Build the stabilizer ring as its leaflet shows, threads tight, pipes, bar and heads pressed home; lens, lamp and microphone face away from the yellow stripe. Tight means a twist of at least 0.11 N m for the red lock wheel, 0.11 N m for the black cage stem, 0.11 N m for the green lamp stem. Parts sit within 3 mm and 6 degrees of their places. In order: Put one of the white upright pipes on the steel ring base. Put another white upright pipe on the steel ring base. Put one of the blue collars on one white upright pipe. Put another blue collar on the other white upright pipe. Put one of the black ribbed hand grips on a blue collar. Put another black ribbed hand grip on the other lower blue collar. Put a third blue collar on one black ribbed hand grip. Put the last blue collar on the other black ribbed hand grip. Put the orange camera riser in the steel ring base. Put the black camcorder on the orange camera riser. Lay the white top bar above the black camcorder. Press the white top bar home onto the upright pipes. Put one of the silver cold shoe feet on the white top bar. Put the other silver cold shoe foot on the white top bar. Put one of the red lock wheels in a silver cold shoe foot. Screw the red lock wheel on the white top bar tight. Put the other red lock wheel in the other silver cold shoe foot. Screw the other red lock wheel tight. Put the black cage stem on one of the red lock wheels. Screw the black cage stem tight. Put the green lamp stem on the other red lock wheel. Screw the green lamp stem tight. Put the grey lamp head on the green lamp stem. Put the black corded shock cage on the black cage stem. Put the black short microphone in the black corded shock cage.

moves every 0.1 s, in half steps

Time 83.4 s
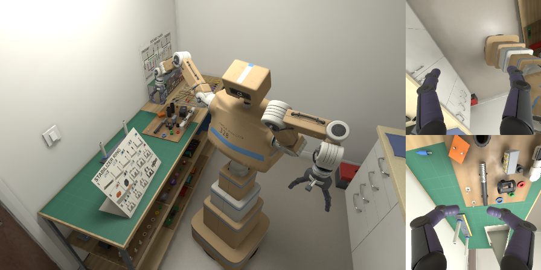C541 R419745627485597481585502447047t500468630i500531630e471649602 L604696388500600500428500569126t500575646i500426647e570629429

hold
R511504510504488499500
R520514522505470497500
R531528539511446495500
R543540553517426494500
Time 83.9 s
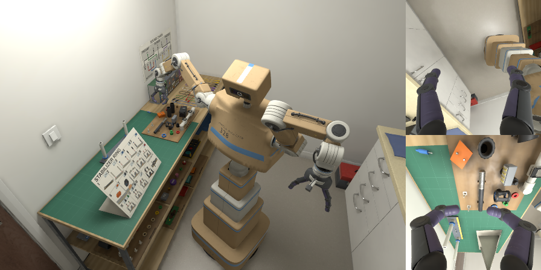C541 R421748630489598481591502459047t500468630i500531630e468653603 L604696387500600500428500569126t500575646i500426647e570629429

R551546561523414494500
R553546563524414498500
R550544555521422501500
R541538545517436502500
R525530526511462501500
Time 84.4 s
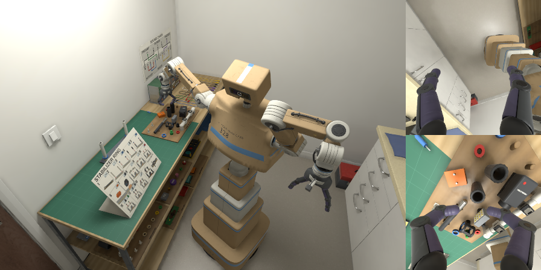C541 R434761646500600498594500534047t500468630i500531630e461661602 L604696388500600500428500569126t500575646i500426647e570629429

R511524512505484503500
R503512503
hold
hold
hold
hold
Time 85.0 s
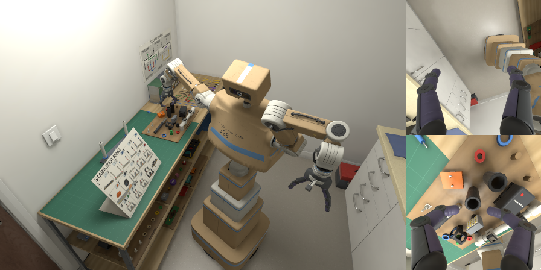C541 R435764648499600500591501541047t500468630i500531630e460663603 L604696388500600500428500569126t500575646i500426647e570629429

R504512499
R504526501
R502534501
R502534501
R502528499
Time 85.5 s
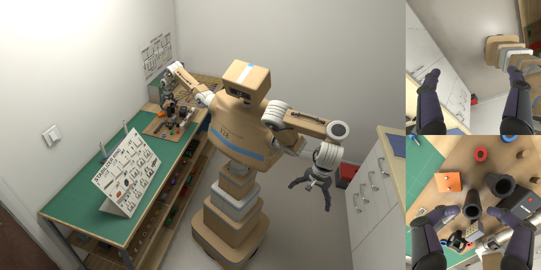C541 R435772648500600499591501541047t500468630i500531630e460668604 L604696388500600500428500569126t500575646i500426647e570629429

R502518499
hold
R504500499
hold
Rt500504500i500495500
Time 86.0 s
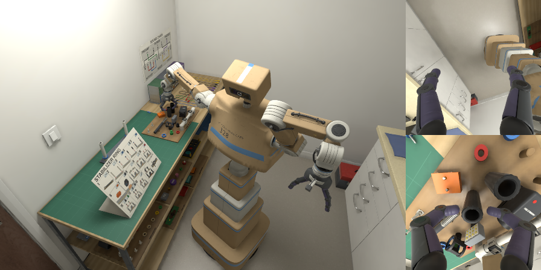C541 R435774648499600500591501541047t500468630i500531630e459670604 L604696388500600500428500569126t500575646i500426647e570629429

hold
Ri500495500
Rt500506500i500495500
Ri500495500
Ri500495500
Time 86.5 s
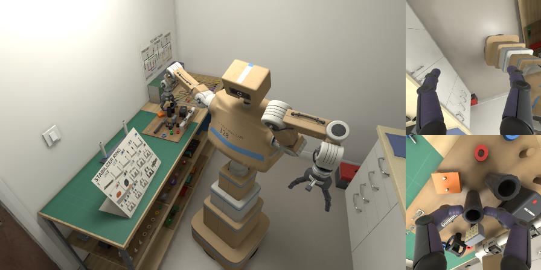C541 R435774648499600500591501541032t500475631i500523631e459670604 L604696388500600500428500569126t500575646i500426647e570629429

Rt500503499i500495500
Rt500499499i500498499
Rt500502498i500494497
Rt500505497i500490495
Rt500506497
Rt500508497i500489496
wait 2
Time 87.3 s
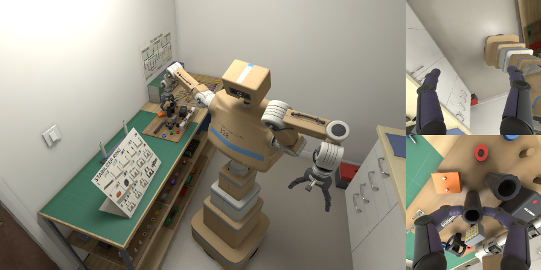C541 R435774648499600500591501541028t500476629i500521630e459670604 L604696388500600500428500569126t500575646i500426647e570629429

R502482501
R502462499500502500500
R494434493500516500500
R482412488500536500500
R465408478500564500500
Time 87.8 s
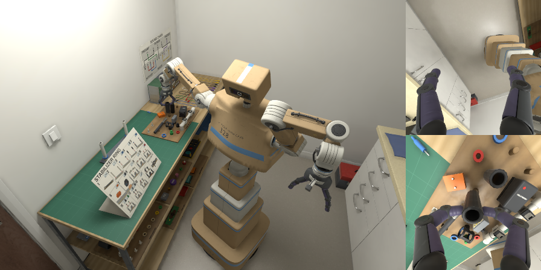C541 R433760647499600500597501524028t500476629i500521630e461661602 L604696388500600500428500569126t500575646i500426647e570629429

R453416469500590500500
R445424465498602499500
R441422466498606501500
R444422467500604500500
R445422465500604500500
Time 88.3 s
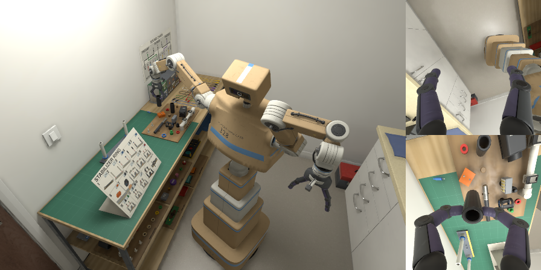C541 R418740638500600501579501438028t500476629i500521630e462651596 L604696388500600500428500569126t500575646i500426647e570629429

R443420463498606501500
R446424467498602501500
R451432469498594501500
R460442473500580500500
R472458480500558500500
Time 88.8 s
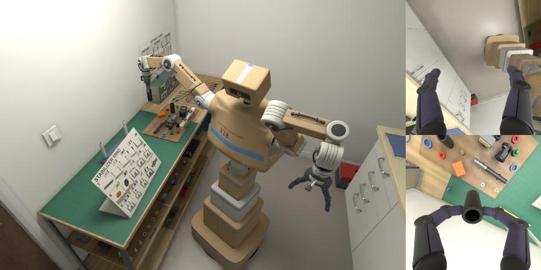C541 R404723630500600501508501400028t500476629i500521630e457649590 L604696388500600500428500569126t500575646i500426647e570629429

R482470488500536500500
R495486495498518501500
R502494499
hold
R504496501500498500500
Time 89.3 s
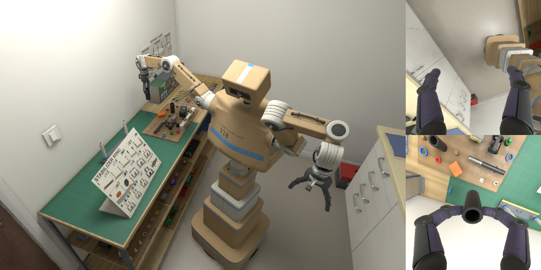C541 R403721629500600500496500400028t500476629i500521630e455651588 L604696388500600500428500569126t500575646i500426647e570629429

hold
B500499507
B499496518
B499493532
B498490544
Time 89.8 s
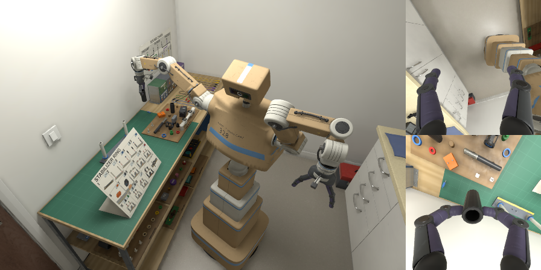C541 R396721622500600500502500400028t500476629i500521630e450651584 L609696391500600500424500566126t500575646i500426647e572629431

R502498499 B498488556
B498486565
B498484573
B497483578
B497483578
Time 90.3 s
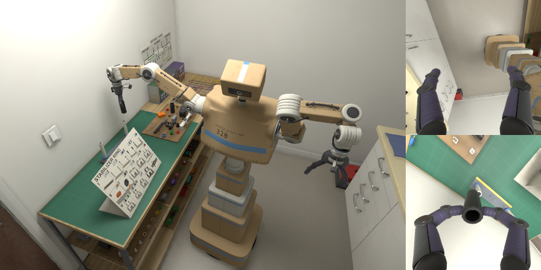C541 R368721586500600500525500403028t500476629i500521630e430651562 L629696411500600500411500546126t500575646i500426647e585629441

B498482579
B498483576
B498484572
B498487562
B498489553
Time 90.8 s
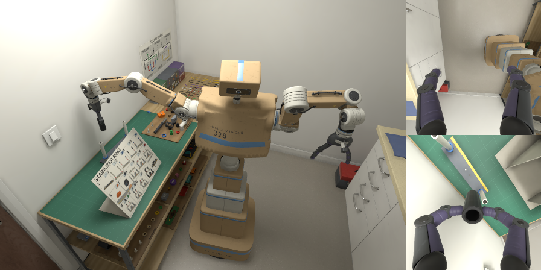C541 R348721536500600500551500414028t500476629i500521630e414651532 L647696441500600500402500519126t500575646i500426647e595629456

B498491541
B499493528
B500497514
hold
hold
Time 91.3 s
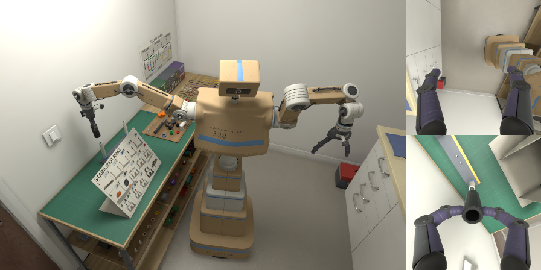C541 R345721523500600500557500418028t500476629i500521630e411651521 L650696449500600500401500512126t500575646i500426647e598629462

hold
hold
hold
hold
hold
hold
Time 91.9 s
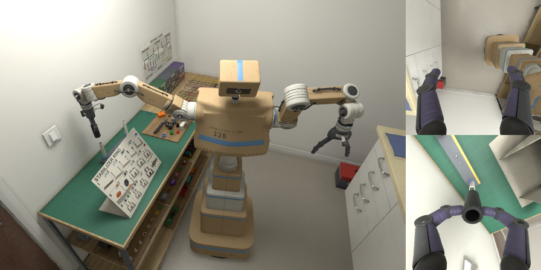C541 R345721523500600500557500418028t500476629i500521630e411651522 L650696449500600500401500513126t500575646i500426647e598629462

R503518505498500501500
R502538508
R502544508498502501500
R502536506
R503518503
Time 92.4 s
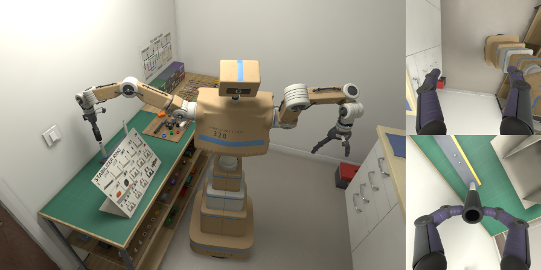C541 R345729524500600499556499417028t500476629i500521630e409654524 L650696449500600500401500513126t500575646i500426647e598629462

R504502501
R504496501
hold
hold
R502508501
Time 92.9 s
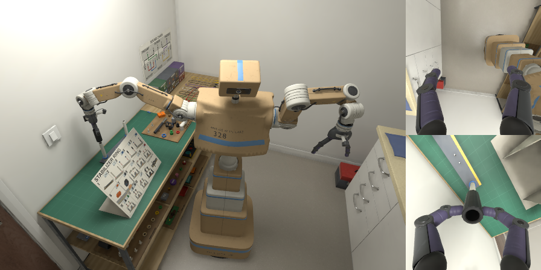C541 R345731524499600499556499417028t500476629i500521630e409654524 L650696449500600500401500513126t500575646i500426647e598629462

R504518501
R504522501
R504518501
R502516501
R503518503
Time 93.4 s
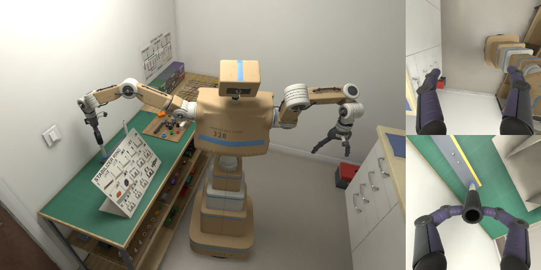C541 R345736524500600499556499417028t500476629i500521630e408656525 L650696449500600500401500513126t500575646i500426647e598629462

R503532503
R502548501
R502560501
R502562501
R502562501t500507498i500488495
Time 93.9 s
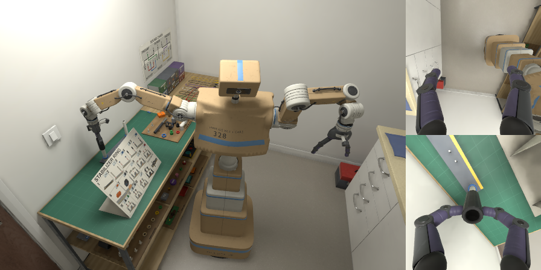C541 R345750524500600499556499417028t500476629i500521630e406662526 L650696449500600500401500513126t500575646i500426647e598629462

R502562501
R502556501
R502550501
R503536503
R503520503
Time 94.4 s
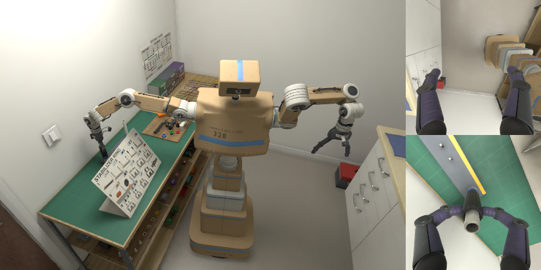C541 R345763524500600499556499417028t500476630i500521630e403672527 L650696449500600500401500513126t500575646i500426647e598629462

R502508501
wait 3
Rt500505498i500491496
Rt500502500i500497499
Rt500499500i500501500
Rt500497500i500503500
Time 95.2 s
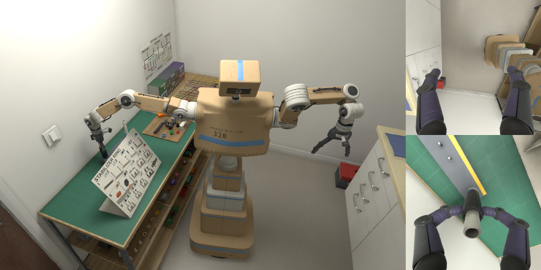C541 R345765524499600499556500417030t500475630i500522630e403673527 L650696449500600500401500513126t500575646i500426647e598629462

Rt500495500i500504500
Rt500491501i500510500
Rt500494500
Rt500497500i500506500
R505492503
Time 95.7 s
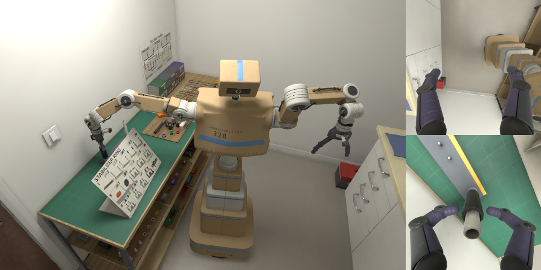C541 R345766524499600499556499417047t500467630i500531630e403673527 L650696449500600500401500513126t500575646i500426647e598629462

R507480502500506500500t500501500
R511462503500514500500
R519432503500528500500
R526408504500538500500
R526404504499540498500
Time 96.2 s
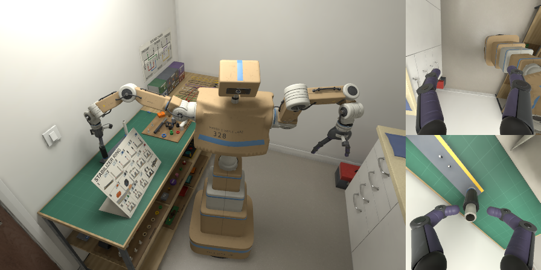C541 R348753524499600499540500409047t500468630i500531630e406662529 L650696449500600500401500513126t500575646i500426647e598629462

R521418503499534498500
R515440502499526498500
R511462503501516498500
R507480502
R504490501500502500500
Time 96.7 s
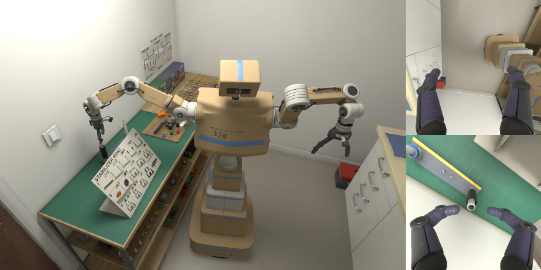C541 R351740525500600500522500402047t500468630i500531630e410654530 L650696449500600500401500513126t500575646i500426647e598629462

hold
hold
hold
B497502493
B491506482
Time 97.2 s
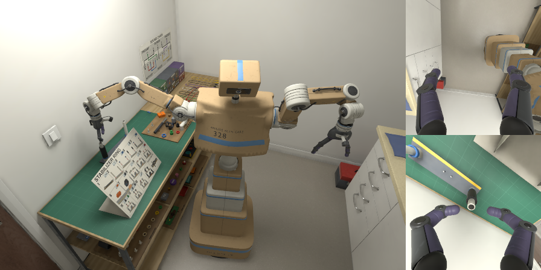C541 R351740525499600499521500402047t500468630i500531630e410654531 L650696449500600500401500513126t500575646i500426647e598629462

B485510468
B479514455
B474518444
B470522434
B467524428
